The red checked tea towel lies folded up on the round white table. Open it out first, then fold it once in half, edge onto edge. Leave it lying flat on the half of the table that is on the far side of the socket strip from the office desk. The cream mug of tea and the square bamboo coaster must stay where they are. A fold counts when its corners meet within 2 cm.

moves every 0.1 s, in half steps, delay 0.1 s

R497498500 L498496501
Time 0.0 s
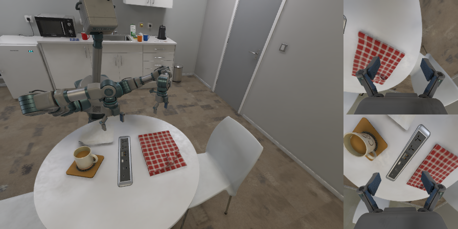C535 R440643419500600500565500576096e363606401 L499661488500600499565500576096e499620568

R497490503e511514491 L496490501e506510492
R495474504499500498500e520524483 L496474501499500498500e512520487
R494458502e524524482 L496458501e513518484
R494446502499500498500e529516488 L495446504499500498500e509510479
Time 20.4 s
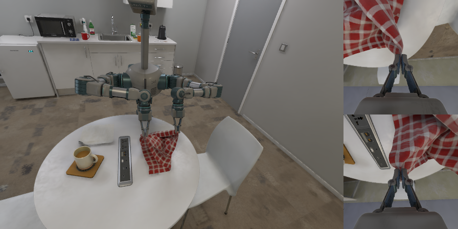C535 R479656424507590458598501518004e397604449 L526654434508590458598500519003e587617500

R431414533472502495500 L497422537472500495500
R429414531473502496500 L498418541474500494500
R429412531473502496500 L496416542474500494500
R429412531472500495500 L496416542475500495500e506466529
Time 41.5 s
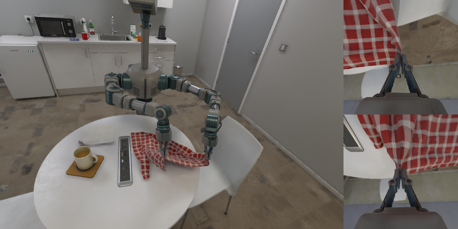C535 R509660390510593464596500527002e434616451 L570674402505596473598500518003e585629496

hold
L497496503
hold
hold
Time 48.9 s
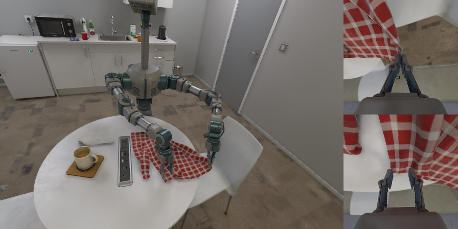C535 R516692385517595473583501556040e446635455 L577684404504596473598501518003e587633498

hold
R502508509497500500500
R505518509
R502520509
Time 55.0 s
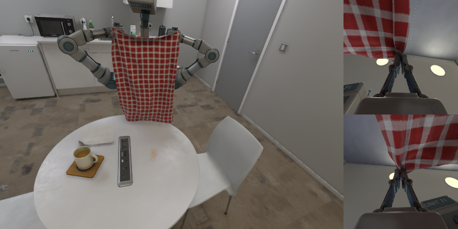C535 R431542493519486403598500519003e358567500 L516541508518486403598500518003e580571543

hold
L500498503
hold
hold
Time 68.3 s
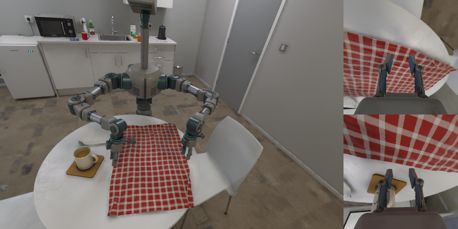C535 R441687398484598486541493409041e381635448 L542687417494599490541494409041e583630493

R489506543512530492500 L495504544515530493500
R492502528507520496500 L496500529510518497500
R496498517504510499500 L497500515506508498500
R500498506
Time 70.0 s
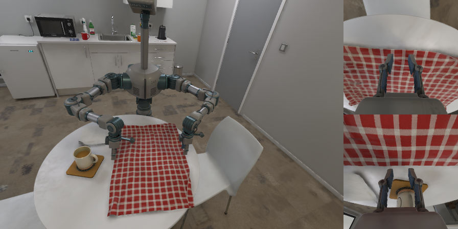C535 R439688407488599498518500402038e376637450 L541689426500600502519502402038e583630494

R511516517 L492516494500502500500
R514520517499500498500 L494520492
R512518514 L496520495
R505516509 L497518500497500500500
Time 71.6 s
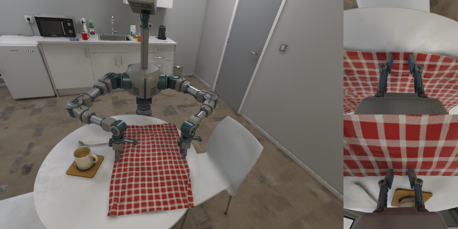C535 R442696411489599497518499402038e377642450 L539697424500600499518499402038e582634493

R498502501500500500487 L500504503500500500487
L501504502
R500502500501500502490 L501504502500500500490
R500504500501500502490 L501506502502500499490
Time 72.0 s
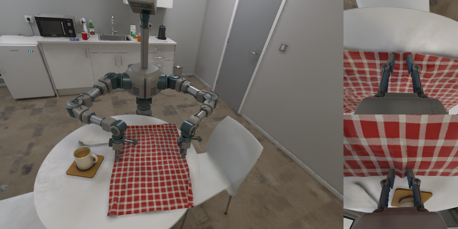C535 R442696411489599497518499402025e377641450 L539697424500600499518499402025e582634493

R498504501500500500490 L501506502502500499490
R498504501500500500490 L501506502500500500490
R498504501500500500492 L500506503500500500492
R498504501501500502492 L503506503501500502493
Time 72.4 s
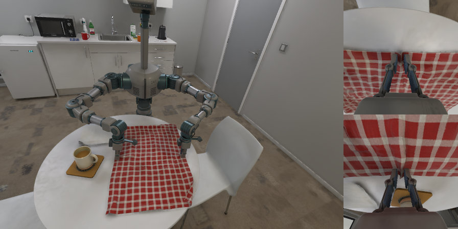C535 R442696411489599497518499402015e377641450 L539697424500600499518499402015e582634493

hold
R498502501500500500495 L501504502500500500495
hold
hold
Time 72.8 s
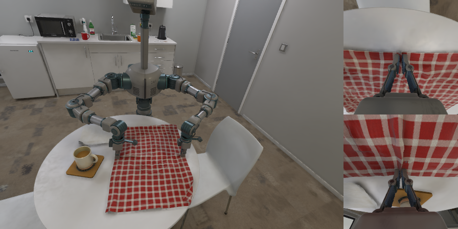C535 R442696411489599498518500402003e377642450 L539697424500600499518500402004e582634493

hold
R497478503496500495500 L503480503497500500500
R494450502492500491500 L505452503494502500500e509476511
R491416502487502485500 L507416505490502501500e513462515
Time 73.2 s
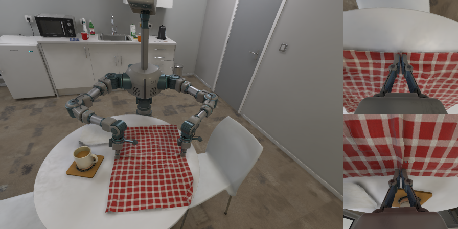C535 R442695411490599497518498402002e376641450 L540696425500600499518499402002e583634493

R488396505485502482500 L506396508487502503500e514460517
R487388503485502479500e457458518 L509390508486504502500e515460521
R492390499485502479500 L509392508486504502500e512462521
R499392496480498480500 L509390514485498504500e515464527
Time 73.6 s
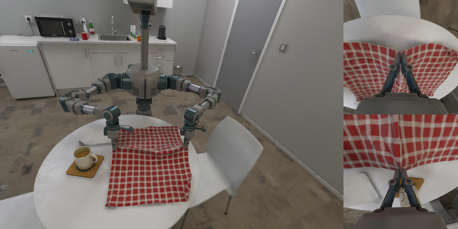C535 R439674411503599486516485402002e367633454 L542676425499599489516490402002e587625499

R505396493477494482500 L512396524482494507500e522468539
R515400490476486487500 L513402531479488510500
R522406486473482489500 L515406537476482512500
R530412483469480492500 L516410541475480513500
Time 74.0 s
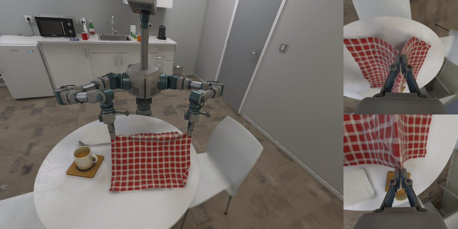C535 R441652409517594471518468407002e362625457 L544653430495597475521477405002e592617508

R534416482469480492500 L516416544478480514500
R539424478472478495500 L514424548483480514500
R545434475475476498500 L514432551487478516500
R549442474476474502500 L514442551496474517500
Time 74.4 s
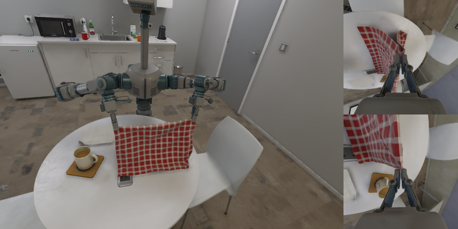C535 R448634405528585455529448420002e365620456 L548635439490590458538465414002e599615521

R553448476478472505500 L511450553503472519500
R557456475478472508500 L510456555506472519500e507490533
R562460474478472508500 L509460558507472518500e506490532
R565466474478470508500 L508464556507472518500e507498530
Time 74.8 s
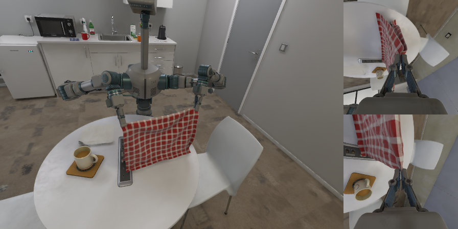C535 R460623399534578448547438437002e374616452 L551624451487588455559470425002e601614531

R566470476478470508500 L507468554507472520500e506498532
R568476479478472508500 L503474553508472519500e505500527
R570478480477474509500 L501478551508472519500
R571484482475474511500 L499482548508470519500
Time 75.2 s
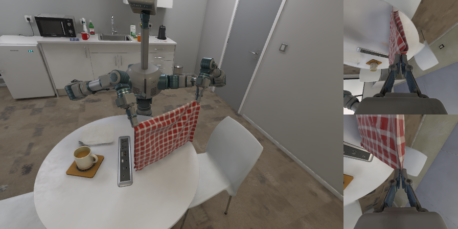C535 R475616393541573445563434459002e386612449 L553618463484588456577483438002e603614539

R572488483475474511500 L498484547510470518500
R575492486477474509500 L496488545509472516500
R576492488477474509500 L495490544509472516500
R578494489475474511500 L492492541508472519500
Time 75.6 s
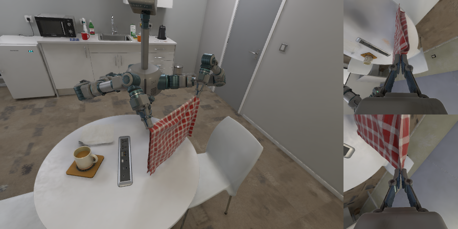C535 R492614389546566441574435484002e398611447 L553615473481589458590498456002e604615545

R576496491474474509500 L491492539508472519500
R580498495474476509500 L490494537510472518500
R584498497474478509500 L488494536511470517500
R587498500474478509500 L487496532511470517500
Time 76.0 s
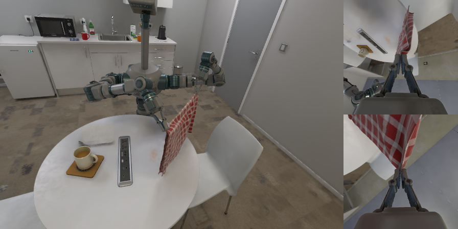C535 R512613386553559439580442514002e415610448 L552614482478589459597515480002e605617550

R586500503472478510500 L488498529510472518500
R585502504472478510500 L486498527510472518500
R585502507472478510500 L487498524510470518500
R586504511472478510500 L484500521511470517500
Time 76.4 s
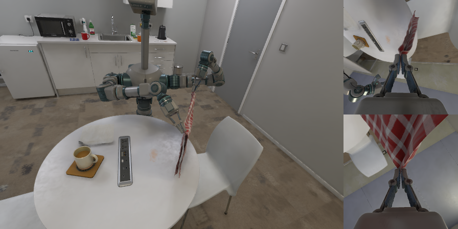C535 R529614386558552437581453535002e427610450 L550614487475588461596527500002e605618552

R587506513472478510500 L484504519511472517500
R587508516472480510500 L483506514511472517500
R584510518471482509500 L482508513511472517500
R568512518469482510500 L478510508513470518500
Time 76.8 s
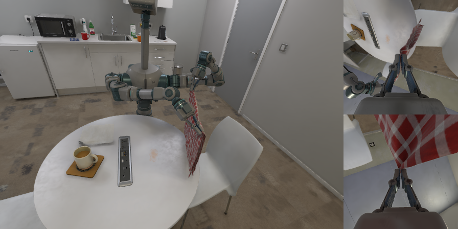C535 R549616388564545437577469556002e444611456 L547616491473588462589538524002e605619554

R546516514471482509500 L469514503513472515500
R501528502482490507500 L445524494512484511500
R461540491494498508500 L422536488509496508500e497482471
R425546482501500507500 L407544479510502505500
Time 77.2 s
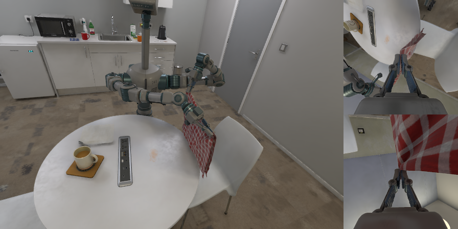C535 R559620390567538437572486568002e451614459 L541620491469589465578544544002e605618552

R407550479502502509500 L403546478510502505500
R400556477502504512500 L401550476510502502500
R403556478504506515500 L405554478511502501500
R405558478504508517500 L408558478510502499500e469470411
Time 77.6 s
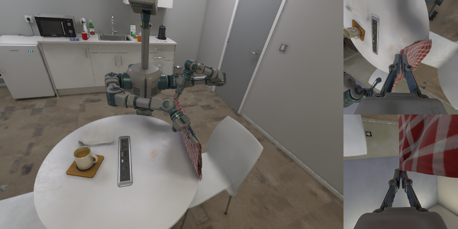C535 R540633385563543435574492567002e428618448 L518633486467591474578542547002e601609532

R409560480506508519500 L411560478509502498500
R414566481508508522500 L412562480510502497500
R415568480509508523500 L415566480510502494500
R418568480509508523500 L417568479509502492500
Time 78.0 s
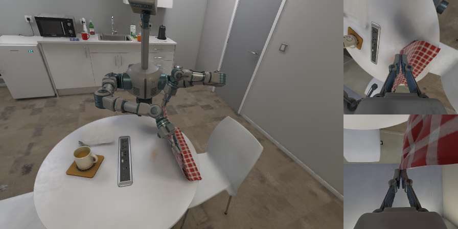C535 R523645381554553434577499563002e419620446 L501645481469593481579537549002e593604516

R418568480509510523500 L418570480509504492500e423498400
R420572483512514521500 L421574481508508491500e418504407
R425574482517516517500 L422576479507510489500
R428574483522520513500 L424576481504514489500
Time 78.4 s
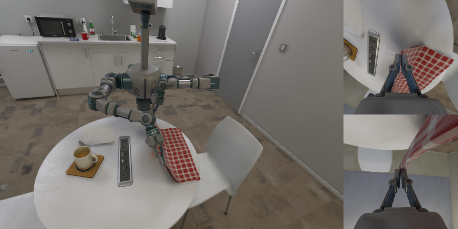C535 R506661376540565436581508558002e411623445 L484661477474596490583527549002e576603494

R432572484523526509500 L426576481502518487500
R436570486524528506500 L433572483501520486500
R442564487524526506500 L440568485501520486500e408528450
R446564488522524505500 L443568485501518486500
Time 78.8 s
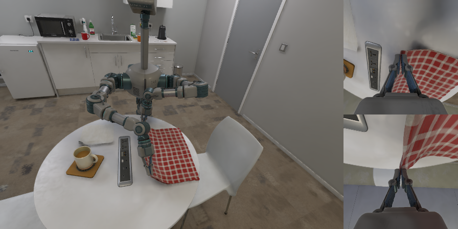C535 R492677372524578443590505544002e409628444 L468678473483598496590517540002e555608477

R451562489518520503500 L444568487501516489500
R460556490515516503500 L454556489499514493500
R471538493511514504500 L469540492500512494500
R487516500 L486520496
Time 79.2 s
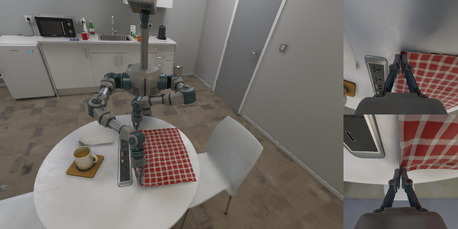C535 R481692369514587452595502531002e410634445 L456692470491600499595509529002e538615470

R497502503501502502500 L496504501499502498500
R500496503
hold
hold
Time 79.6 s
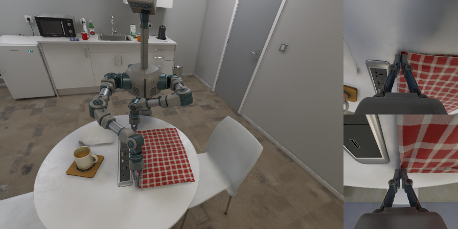C535 R479694369511588454596502527002e411636445 L454695469493600499596507527002e534617469

hold
hold
L504498502
hold
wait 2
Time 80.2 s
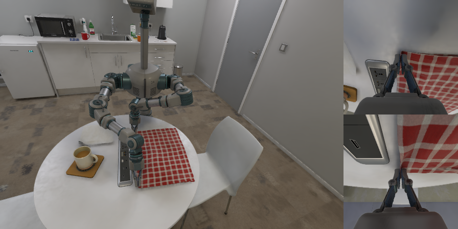C535 R479694369511588454596502527002e411636445 L455695469493600499596507527002e535617469

R496496501500500500524 L496496501500500500524
R490496501500500500540 L489496499500500500540
R488494502500500500540 L489494499500500500540
R490486501500500500531 L490488501500500500540
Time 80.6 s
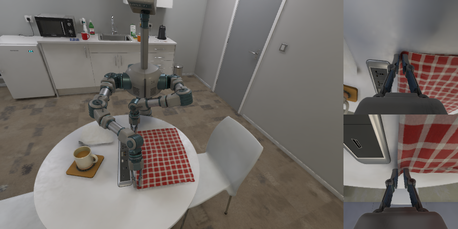C535 R478694368511588454596502527022e410636445 L453695469493600499596507527014e534617468

R494464500 L496466501
R497444505500500500506 L503446500498502501508
R492432515 L523438496497506503500e530464514
R484432524503502500504 L548444491496514501504e555468519
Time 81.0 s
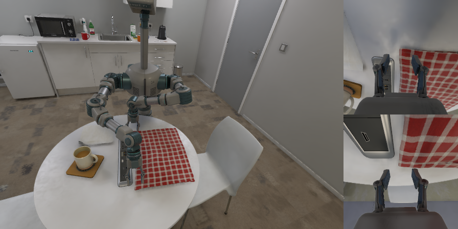C535 R476688368511588454596502528059e408632444 L452689469493600499596507526060e534614469

R484448524 L569462486490528503500
R485470523507502502504 L585484480487540506504
R484478521507504502500 L596492477485542507500
R482476525507504502504 L601494477485542507503
